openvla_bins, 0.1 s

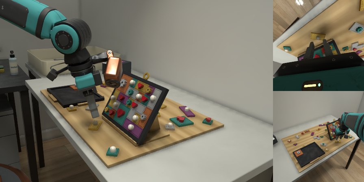R -125 59 731, 20 91 37, -25 -32 91, 30. Camera 354, 3 -95 -32

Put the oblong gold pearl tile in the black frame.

128 128 128 128 128 128 70
